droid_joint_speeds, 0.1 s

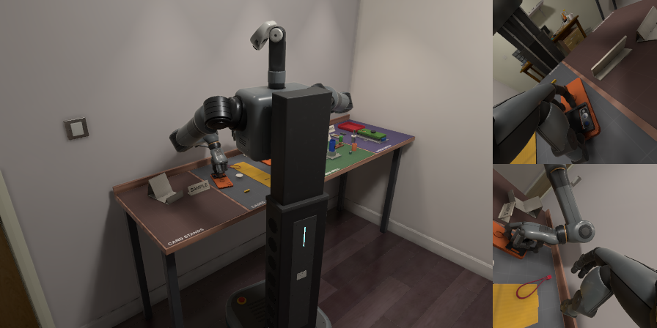R joints 37 70 -61 124 42 -25 10, 537 -92 157, 34 13 -93, 41 87 28, 55, tips 17 11 124, 27 82 125, 6 83 125, -13 40 67. L joints 49 26 -59 57 -97 103 38, 459 82 16, 0 -2 -100, 100 6 0, 34, tips 17 -12 111, 27 -80 113, 6 -44 66, -13 -41 58. Torso joints 711. Base. Camera -1010 665 793, 81 -41 -41, -46 -89 -1

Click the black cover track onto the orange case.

[0.00, 0.00, 0.00, 0.00, 0.00, 0.00, 0.00, 0.42, 0.000, 0.000, 0.000, 0.000, 0.000, 0.000, 0.000, 0.000, 0.000, 0.000, 0.000, 0.000, 0.02, 0.06, 0.03, 0.14, 0.04, 0.07, 0.09, 0.65, -0.001, -0.013, -0.013, 0.001, 0.029, -0.034, 0.000, 0.000, 0.000, 0.000, 0.000, 0.000, 0.000, 0.000, 0.000, 0.00]
